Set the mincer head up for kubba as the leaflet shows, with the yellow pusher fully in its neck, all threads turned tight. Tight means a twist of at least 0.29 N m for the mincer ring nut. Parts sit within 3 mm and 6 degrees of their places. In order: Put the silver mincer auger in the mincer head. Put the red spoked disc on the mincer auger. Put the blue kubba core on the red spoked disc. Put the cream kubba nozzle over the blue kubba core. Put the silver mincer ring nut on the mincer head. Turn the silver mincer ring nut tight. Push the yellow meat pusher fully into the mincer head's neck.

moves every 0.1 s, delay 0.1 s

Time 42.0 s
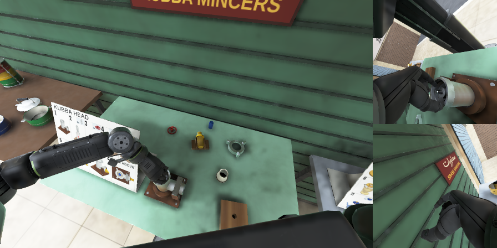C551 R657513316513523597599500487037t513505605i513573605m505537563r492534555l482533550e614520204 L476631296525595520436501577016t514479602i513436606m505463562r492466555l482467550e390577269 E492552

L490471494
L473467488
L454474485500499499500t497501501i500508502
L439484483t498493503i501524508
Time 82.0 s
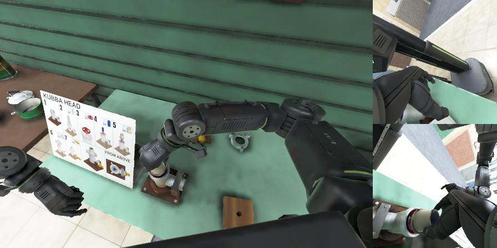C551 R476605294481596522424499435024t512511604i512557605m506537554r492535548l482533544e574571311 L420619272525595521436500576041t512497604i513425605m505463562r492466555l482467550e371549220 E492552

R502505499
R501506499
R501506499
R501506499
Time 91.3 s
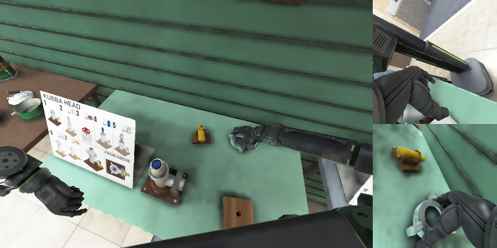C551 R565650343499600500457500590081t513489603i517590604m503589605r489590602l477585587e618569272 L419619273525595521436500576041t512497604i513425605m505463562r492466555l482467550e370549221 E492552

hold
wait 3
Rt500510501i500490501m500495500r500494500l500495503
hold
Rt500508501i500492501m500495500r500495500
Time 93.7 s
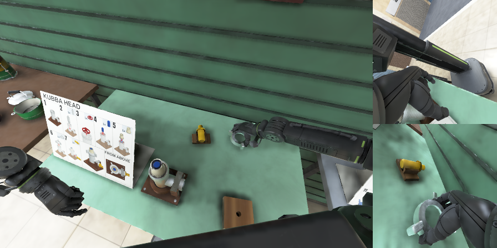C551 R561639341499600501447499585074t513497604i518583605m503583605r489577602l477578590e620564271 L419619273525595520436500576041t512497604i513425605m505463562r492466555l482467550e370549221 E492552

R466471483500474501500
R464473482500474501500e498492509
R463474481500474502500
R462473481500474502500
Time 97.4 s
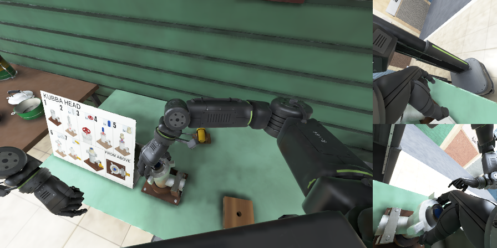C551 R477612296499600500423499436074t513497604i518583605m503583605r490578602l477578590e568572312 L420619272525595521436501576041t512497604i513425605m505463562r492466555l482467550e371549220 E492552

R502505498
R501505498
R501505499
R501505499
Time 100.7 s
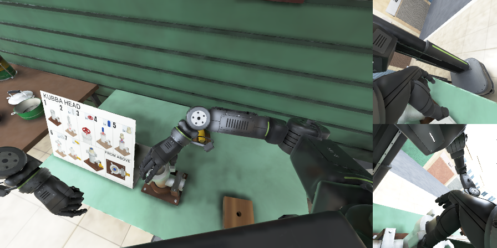C551 R480608287471593476429462440081t512489603i517589604m503590605r489590602l477587586e581582303 L420619272525595520436501576041t512497604i513425605m505463562r492466555l482467550e371549220 E492552

R476500460
R464500471
R456499483
R454499499
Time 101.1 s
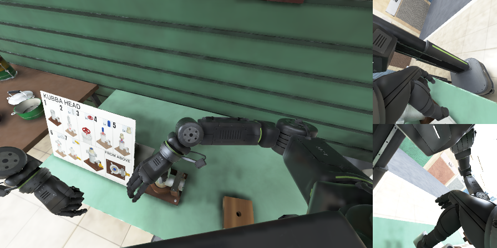C551 R470608277471593476429462440081t514488603i517589604m503590605r489590602l477587586e571584306 L420619273525595521436500576041t512497604i513425605m505463562r492466555l482467550e371549221 E492552

R456499514t500502501
R465500528t499503501
R476499539t498503500e474495506
R491500545e487493505
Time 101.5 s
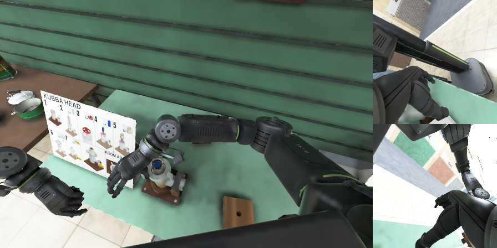C551 R458608284472593475429462440081t515491603i517589604m503590605r489590602l477587586e559585308 L420620273525595521436500576041t512497604i513425605m505463562r492466555l482467550e371549221 E492552

R505499547t497501500
R521500542t497500500
R534500534t497501500
R543500521
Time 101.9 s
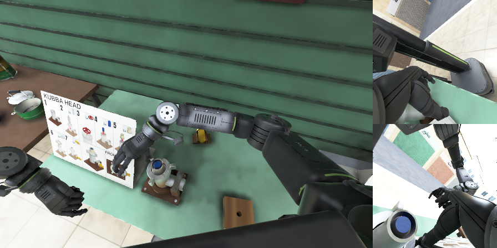C551 R462608298471593476429462440081t513494604i517589604m503590605r489590602l477587586e562583308 L420620272525595521436501576041t512497604i513425605m505463562r492466555l482467550e371549221 E492552

R548500506
R547501490t500499499
R542500476e543499487
R532500464t502498500e535499488
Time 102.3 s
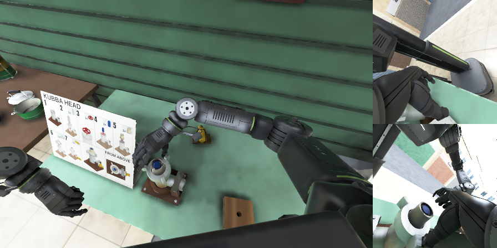C551 R476608297470593476429462440081t510495603i517589604m503590605r489590602l477587586e575583305 L420620272525595521436501576041t512497604i513425605m505463562r492466555l482467550e371549220 E492552

R520500455t503499500e524500490
R505500452
R489500453t504501501
R475500460
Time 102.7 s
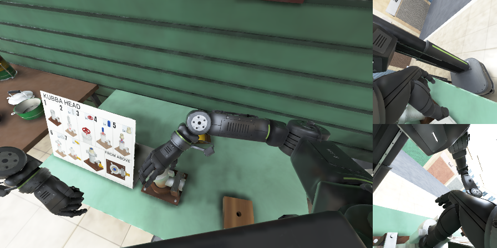C551 R479609284471593476429463440081t512493603i517589604m503590605r489590602l477587586e580584302 L419619272525595521436500576041t512497604i513425605m505463562r492466555l482467550e371549221 E492552

R463500470t503501501
R456499484t502501500
R453499499
R457499515
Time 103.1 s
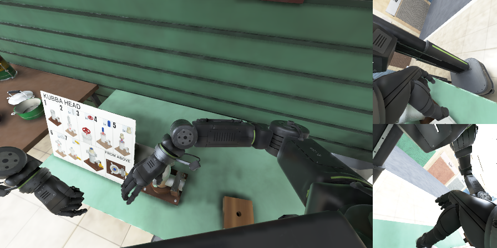C551 R467609277471593476429462440081t516492603i517589604m503590605r489590602l477587586e567586306 L420620273525595520436500576041t512497604i513425605m505463562r492466555l482467550e371549221 E492552

R464500529t499502500
R477499539t498502500
R491499545t497501500e487493506
R507500545t496501500
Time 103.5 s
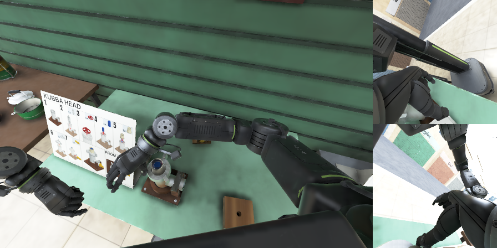C551 R457609288471593475429462440081t516494603i517589604m503590605r489590602l477587586e558586308 L420620273525595521435500576041t512497604i513425605m505463562r492466555l482467550e371549221 E492552

R521500541
R531500532
R534500521t497499500
R531500510
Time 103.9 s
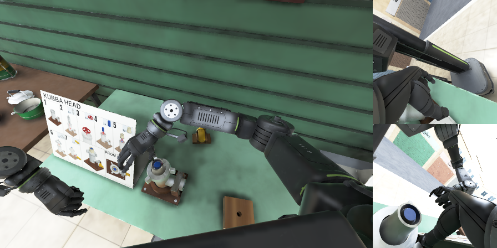C551 R465609299471593476429462440081t512496604i517589604m503590605r489590602l477587586e564584307 L420619272525595521436500576041t512497604i513425605m505463562r492466555l482467550e371549220 E492552

R524500503t499499500
R516500500t501499500
hold
R505500499t502498499
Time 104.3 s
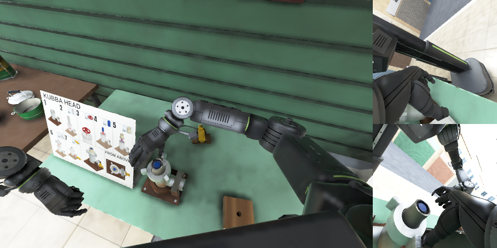C551 R471609300471593476429462440081t511496604i517589604m503590605r489590602l477587586e569584306 L420619272525595521436500576041t512497604i513425605m505463562r492466555l482467550e371549220 E492552

hold
Rt502498500
Rt502497500
Rt502498500
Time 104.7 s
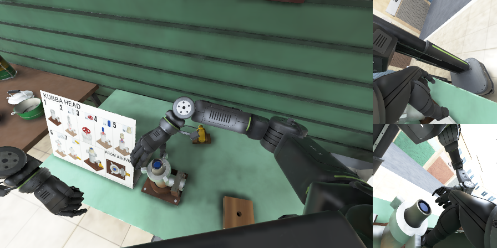C551 R471609300471593476429462440081t512495604i517589604m503590605r489590602l477587586e569584306 L420619272525595521435501576041t512497604i513425605m505463562r492466555l482467550e371549220 E492552

Rt503498500
hold
hold
hold
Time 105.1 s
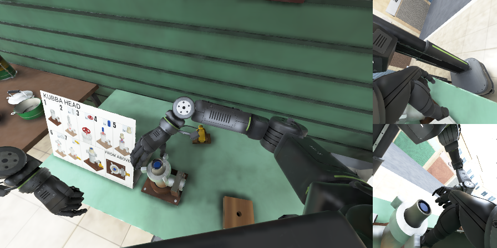C551 R471609300471593476429462440081t514494604i517589604m503590605r489590602l477587586e569584306 L420619272525595521436501576041t512497604i513425605m505463562r492466555l482467550e371549220 E492552

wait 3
Rt501500499
hold
R503499498
R508499497t501500500
R515498494t501499500
R522499489
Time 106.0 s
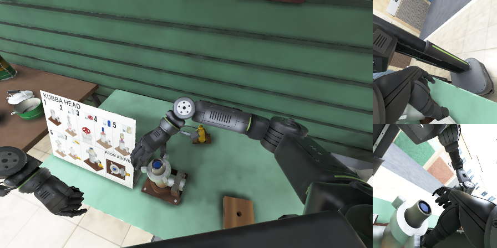C551 R472609300471593476429462440081t514495603i517589604m503590605r489590602l477587586e571584306 L420619272525595521435501576041t512497604i513425605m505463562r492466555l482467550e371549220 E492552

R525499481e526497492
R525500470
R520500461
R509500455
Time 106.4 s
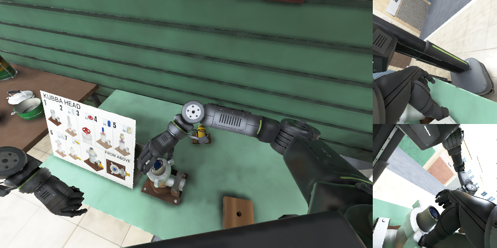C551 R479609294471593476429462440081t513494603i517589604m503590605r489590602l477587586e579584302 L420620272525595521436501576041t512497604i513425605m505463562r492466555l482467550e371549220 E492552

R495499455
R481500458
R469500466
R460500478
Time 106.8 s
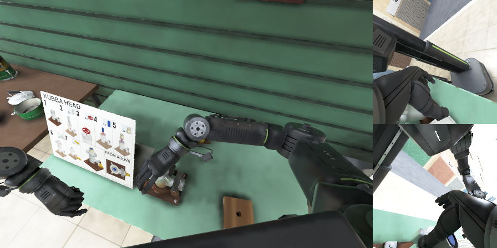C551 R477609280471593476429463440081t514493603i517589604m503590605r489590602l477587586e576586302 L419620272525595520436500576041t512497604i513425605m505463562r492466555l482467550e371549221 E492552

R456499491e455503512
R456499506t500502501
R461499520t499502501
R469499532t498502501
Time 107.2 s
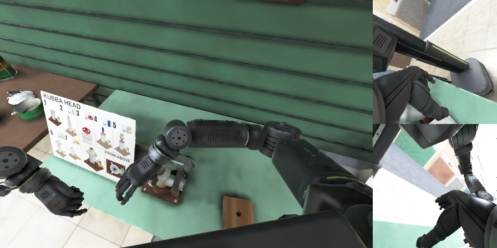C551 R463609278471593476429462440081t516492603i517589604m503590605r489590602l477587586e562587306 L420619273525595521436500576041t512497604i513425605m505463562r492466555l482467550e371549221 E492552

R482499540
R495499545t497501500
R510500544t496500499
R524500539
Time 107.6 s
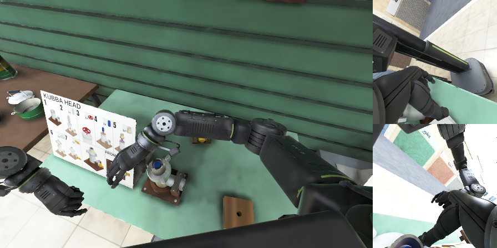C551 R457609291471593475429462440081t515495604i517589604m503590605r489590602l477587586e558586307 L420619273525595521435500576041t512497604i513425605m505463562r492466555l482467550e371549221 E492552

R535500530
R543500517t498499500e536496496
R544500504e539496494
R539500493
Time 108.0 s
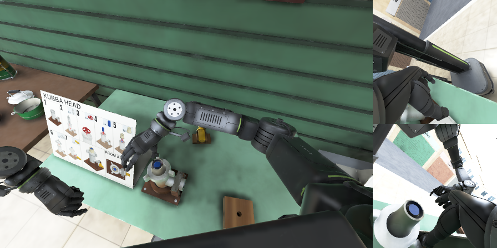C551 R468609300471592476429462440081t511496604i517589604m503590605r489590602l477587586e568585306 L420619272525595521436501576041t512497604i513425605m505463562r492466555l482467550e371549220 E492552

R531500488t501498500
R521500487t502498500
R513500490t503498499
R507500493t503498499
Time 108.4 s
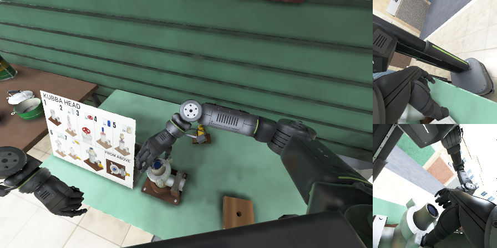C551 R477609297471593476429462440081t511495604i517589604m503590605r489590602l477587586e576585304 L420619272525595521436501576041t512497604i513425605m505463562r492466555l482467550e371549220 E492552

Rt503498500
Rt503499500
Rt503500500
Rt503500500
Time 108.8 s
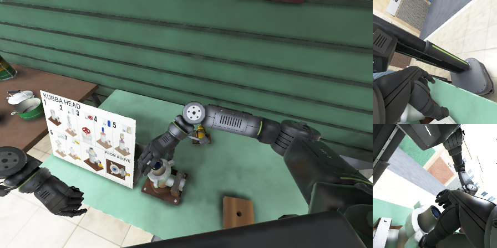C551 R478609296471593476429462440081t512494603i517589604m503590605r489590602l477587586e577585303 L420619272525595520435501576041t512497604i513425605m505463562r492466555l482467550e371549220 E492552

Rt503500500
R502499499
R503500497
R504500495
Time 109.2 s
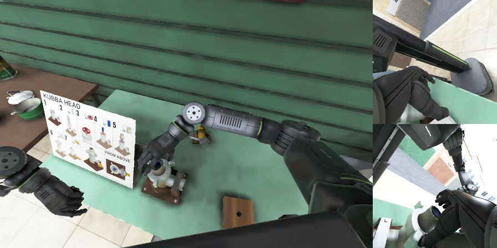C551 R478609296471593476429462440081t513494603i517589604m503590605r489590602l477587586e577585303 L420619272525595521436501576041t512497604i513425605m505463562r492466555l482467550e371549220 E492552

R505500494
R505499493
R505499493
R505500493
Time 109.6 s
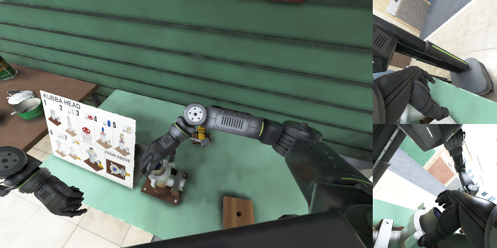C551 R479609294471593476429462440081t513494603i517589604m503590605r489590602l477587586e578585303 L420619272525595521436501576041t512497604i513425605m505463562r492466555l482467550e371549220 E492552

R504500493
R504500492
R504499492
R503500492
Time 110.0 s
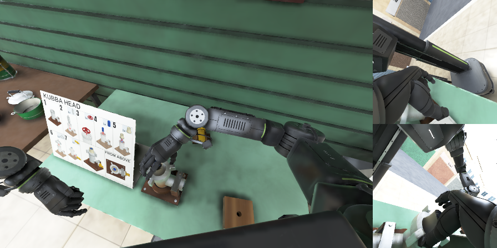C551 R480609292471593476429462440081t513494603i517589604m503590605r489590602l477587586e579585302 L420619272525595520436501576041t512497604i513425605m505463562r492466555l482467550e371549220 E492552

R503500492
R503500491
R503499491
R502499491
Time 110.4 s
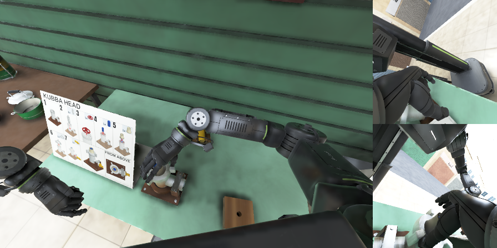C551 R481610290471593476429462440081t512493603i517589604m503590605r489590602l477587586e580585301 L420619272525595520436501576041t512497604i513425605m505463562r492466555l482467550e371549220 E492552

R502499491t505501501
R501500491
R501500491
R501500491t507503501
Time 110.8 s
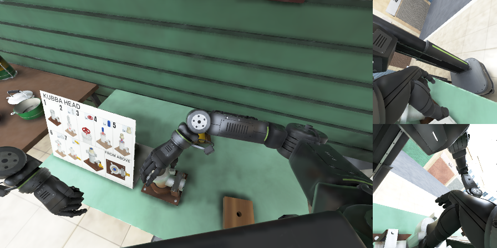C551 R481609288471593476429462440081t510491603i517589604m503590605r489590602l477587586e580586301 L420619272525595520436501576041t512497604i513425605m505463562r492466555l482467550e371549220 E492552

R500500491t508503501
R500500490
R499500490t510503501
R499500490
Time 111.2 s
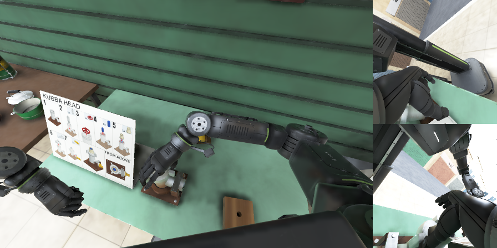C552 R480609286471593476429463440081t509490602i517589604m503590605r489590602l477587586e580586301 L420619272525595520436501576041t512497604i513425605m505463562r492466555l482467550e371548220 E492552

R501499498500500500500t511503501
Rt512504501
hold
R502500498
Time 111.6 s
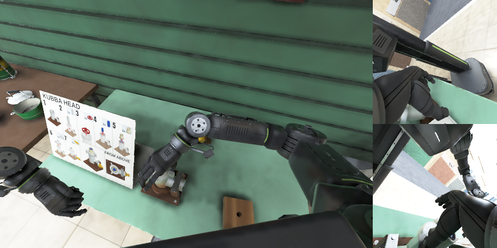C552 R480609286471593477430463439081t510489602i517589604m503590605r489590602l477587586e580586301 L420619272525595520436501576041t512497604i513425605m505463562r492466555l482467550e371548220 E492552

hold
hold
hold
Rt509503501
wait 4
Rt508504501
hold
hold
hold
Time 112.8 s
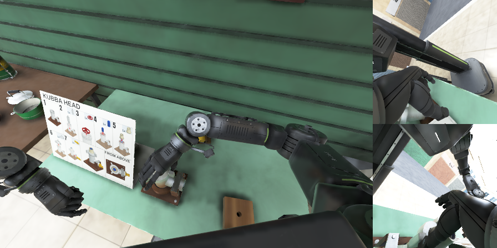C551 R481609286471593476430463439081t510489602i517589604m503590605r489590602l477587586e580586301 L420619272525595520436501576041t512497604i513425605m505463562r492466555l482467550e371548220 E492552

hold
hold
hold
Rt507503501
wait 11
Rt507504500
hold
hold
Rt506503501
Rt506503501
hold
Rt506504501
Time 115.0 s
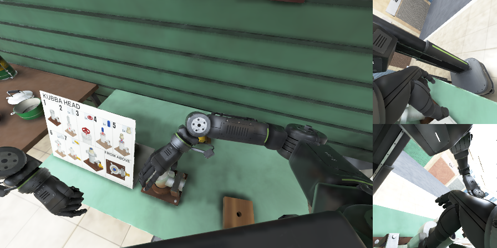C552 R481610286471593476430463439081t510490602i517589604m503590605r489590602l477587586e580586301 L420619272525595520436501576041t512497604i513425605m505463562r492466555l482467550e371548220 E492552

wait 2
R502499500499501500500t504509504i500496501m500496500r500496500l500497502
R503499502t503508503i500491501m500491500r500491500l500492504
R503497503i500488501m500488500r500489500l500490504
R503495503t503504501m500489500r500490500l500496502
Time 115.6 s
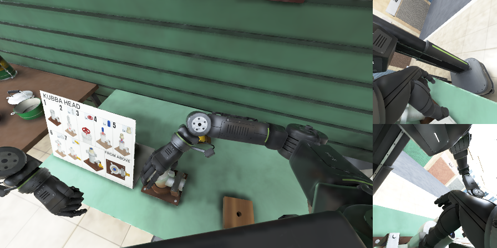C551 R481609287471593476429463440075t510492604i517579606m503581605r489581602l477579590e581586301 L420619272525595521436500576041t512497604i513425605m505463562r492466555l482467550e371549220 E492552

R502486502t503507502i500504500m500502500r500498500l500501500
R503477503500501500500t503514503i500503501m500504500
R507471510501503499500t502522502i500497501m500501500
R513470521502506497500t501521500i500491501m500496500r500499500l500499500
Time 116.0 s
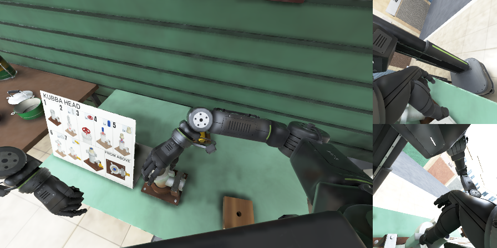C551 R482604288471593476429463441062t513505606i517579607m503581605r489579602l477580590e581583302 L420619272525595521436500576041t512497604i513425605m505463562r492466555l482467550e371549220 E492552

R520480536503511495500t501515499
R527493548504514493500t500488498i500506498m500499500l500498501
R530506555505516491500t500487499i500505498m500497500r500497500
R531514558505517489500i500503498e519484497
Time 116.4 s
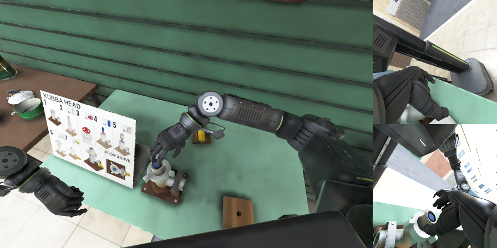C551 R489600302475595483419470450058t513507605i517578606m503577605r489577602l477576591e587577302 L420619272525595521436501576041t512497604i513425605m505463562r492466555l482467550e371549220 E492552

R530520557505517488500i500497500
R530524557506517487500t500504500i500499500
R528527556506517486500t500499500i500497500
R528529556506517485500t500499500i500498500
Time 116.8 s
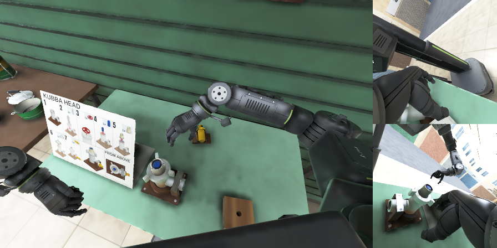C551 R499607321486599492408484465057t513506605i517576605m503575605r489575602l477577591e591574302 L420619272525595521435500576041t512497604i513425605m505463562r492466555l482467550e371549220 E492552

R526529556504517485500
R526528557503517485500
R526527558501516485500
R527528558500515485500e480494513
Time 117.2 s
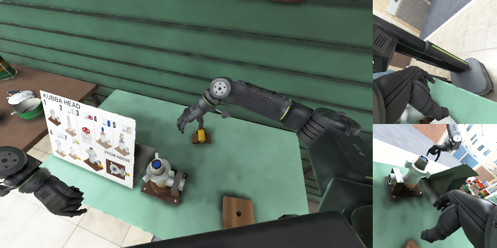C551 R508616340502600496402501483058t513504605i517574605m503575605r489575602l477577591e588573304 L420619272525595521435500576041t512497604i513425605m505463562r492466555l482467550e371549220 E492552

R525529554499514487500
R523531549498512488500
R519533537499509491500
R515533525499506494500
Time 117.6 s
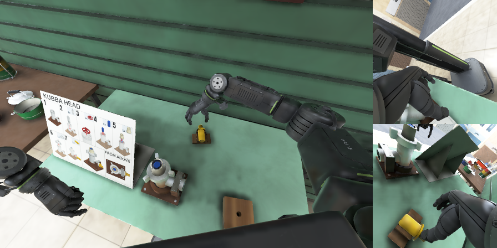C551 R516626356514599492401514496058t513504605i517574605m503575605r489575602l477577591e581572307 L420619272525595521436500576041t512497604i513425605m505463562r492466555l482467550e371549220 E492552

R510529513
R505523505501502498500
R503514500501501499500
R501507499
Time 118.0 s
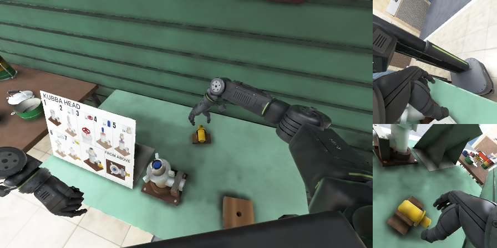C551 R518635359517598491401517499058t513504605i517574605m503575605r489575602l477577591e578575308 L420619272525595521436500576041t512497604i513425605m505463562r492466555l482467550e371549220 E492552

hold
hold
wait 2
Rt500498500i501503500m500501500r500499500
Rt500494500i501506500m500505500r500486497l501493502
